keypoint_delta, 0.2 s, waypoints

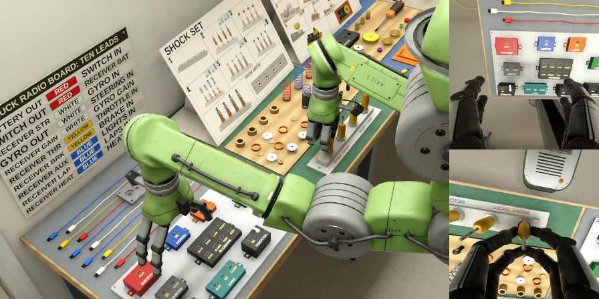R 172 856 912, 0 100 0, -45 0 -89, 14, tips 19 -15 146, 18 16 146, -18 6 143, -18 -6 143. L -156 758 566, 0 100 0, 61 0 79, 126, tips 18 74 147, 18 -74 147, -18 -74 147, -18 74 147. Base. Camera 910, -6 69 72, 100 8 0

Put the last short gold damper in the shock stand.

R500502500494499488506499512t500512495i500484494m500494496r500507497 L500500500 B500500500
